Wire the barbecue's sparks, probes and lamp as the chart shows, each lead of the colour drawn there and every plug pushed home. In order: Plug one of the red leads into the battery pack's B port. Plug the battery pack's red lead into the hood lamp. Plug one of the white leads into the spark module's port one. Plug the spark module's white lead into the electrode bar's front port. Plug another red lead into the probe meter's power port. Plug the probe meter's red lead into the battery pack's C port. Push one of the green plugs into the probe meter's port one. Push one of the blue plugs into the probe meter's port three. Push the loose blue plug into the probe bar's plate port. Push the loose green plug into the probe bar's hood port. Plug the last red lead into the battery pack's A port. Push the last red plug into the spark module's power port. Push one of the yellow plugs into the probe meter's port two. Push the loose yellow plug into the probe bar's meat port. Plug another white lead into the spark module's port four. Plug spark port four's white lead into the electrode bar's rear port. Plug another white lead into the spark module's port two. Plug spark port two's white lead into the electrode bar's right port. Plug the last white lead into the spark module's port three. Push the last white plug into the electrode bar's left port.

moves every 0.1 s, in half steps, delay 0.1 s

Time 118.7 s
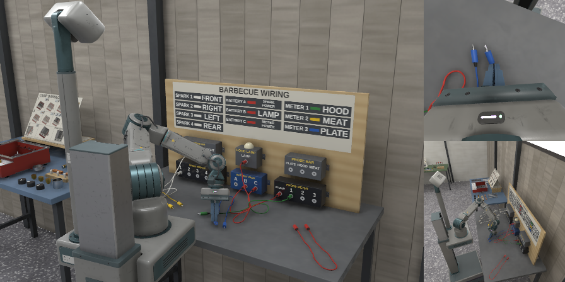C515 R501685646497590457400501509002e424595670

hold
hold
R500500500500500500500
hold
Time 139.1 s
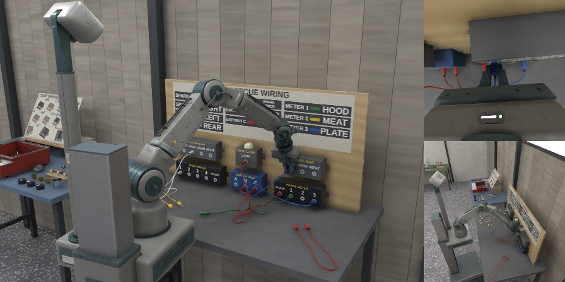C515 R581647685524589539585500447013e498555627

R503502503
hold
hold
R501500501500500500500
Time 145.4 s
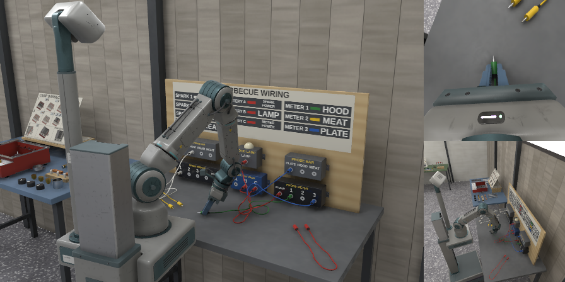C515 R491684663453588503507500600012e503556622

R545410496500528500500
R564410498500548500500
R577420497500562500500
R586432496499568501500
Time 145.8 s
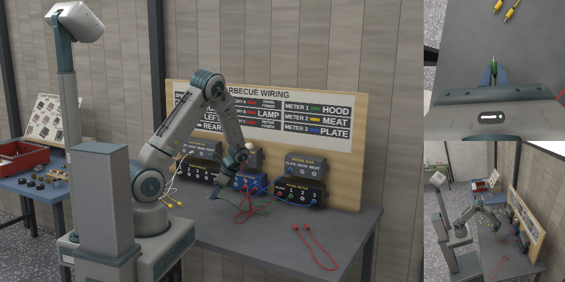C515 R501667663456588515533500594012e496545613

R592442496499570501500
R596456497500570500500
R602470498500570500500
R608484495500570500500
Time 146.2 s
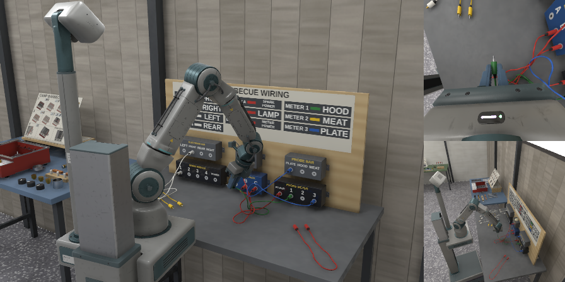C515 R521655662469588535575500566012e493539603

R613492495500570500500
R613496495500570500500
R613496495499570499500
R613492495499570499500e505510517
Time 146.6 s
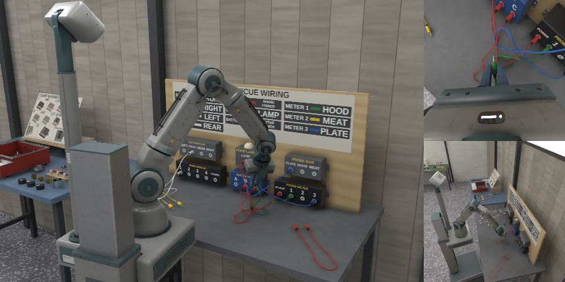C515 R545653660490588546598501519012e495540601

R612486494499570499500e503510524
R611480495499570499500e502510528
R608476501500568500500e502514537
R600480522501554499500
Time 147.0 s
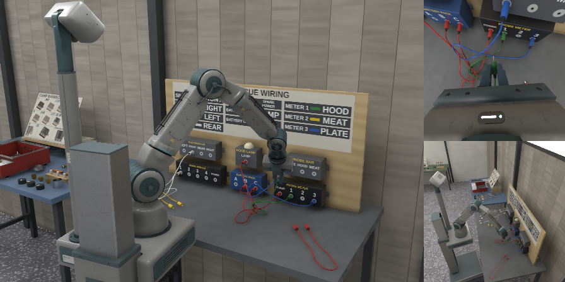C515 R569650659514589544595501468012e497542606

R586488542499538499500
R564498547499522499500
R538504544
R520504530
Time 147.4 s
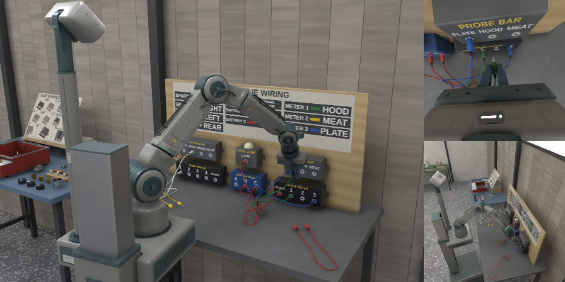C515 R585648667525589539584500446012e499549616

R512502519
R507502510
R503500506
R501500504
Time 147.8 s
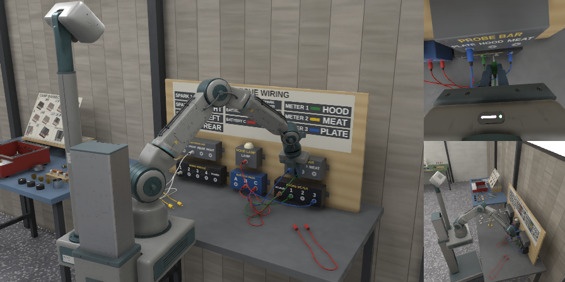C515 R587648671525588539584500446012e501553619

hold
hold
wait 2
R503496503501500499500
R507494507
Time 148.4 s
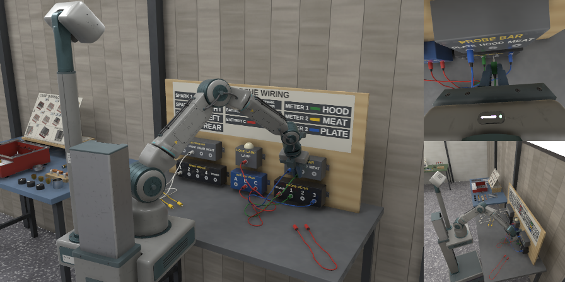C515 R588648671525588539584500446012e501553620

R509496513501498499500
R509500516
R509500516
R511500517
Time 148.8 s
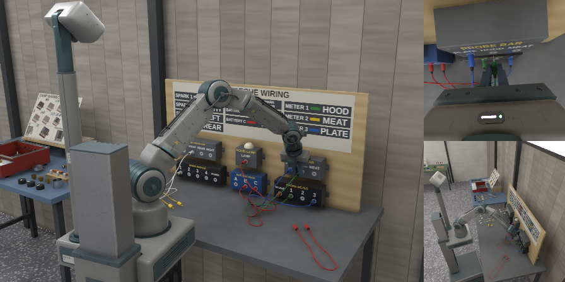C515 R589647674525588540585500447012e502554620

R512500519
R514500520
R513500523
R515500522
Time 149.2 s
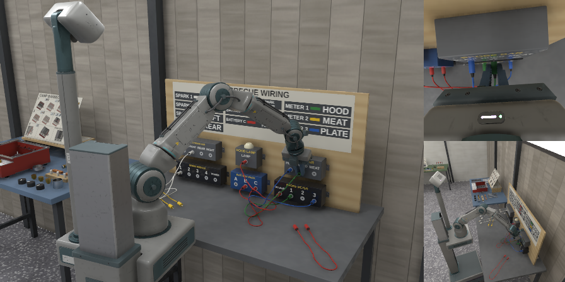C515 R591647677525588540585500447012e504557623

R514502520
hold
R507502507
R503502503
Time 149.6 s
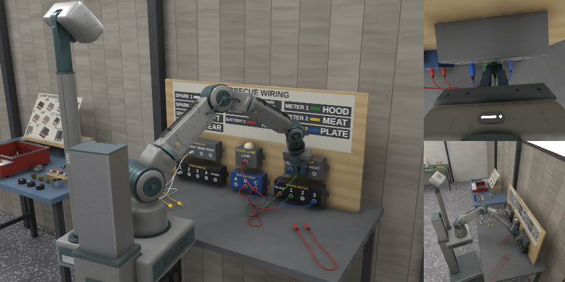C515 R592647678524589539585500447012e504559624

R501502501
hold
hold
R501500504501500501520
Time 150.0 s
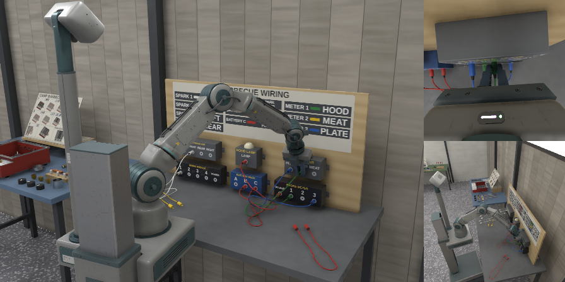C515 R592647678525588540585500447012e504558623

hold
hold
R499500499
R497492494
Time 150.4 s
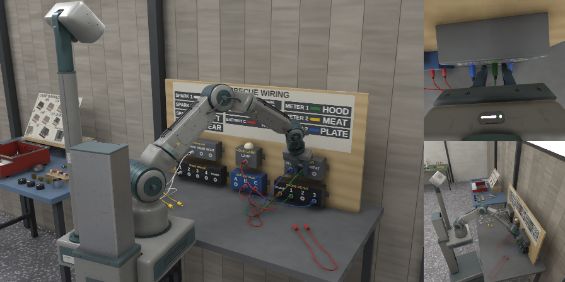C515 R592647678525588540585500447032e504558623

R492476486
R486470464501494499500
R479480434501482499500
R478508406501470499500
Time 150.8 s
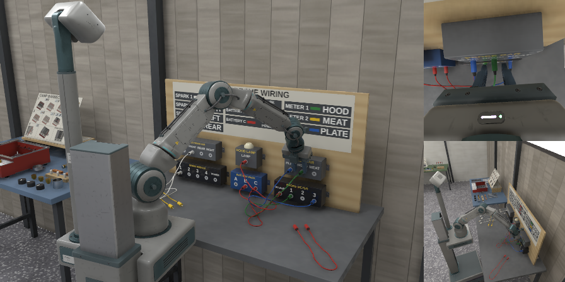C515 R590644675525588541586500448032e502554620

R480534390504462499500e524484420
R480548385504458499500
R481552386504456499500
R481554386504456499500
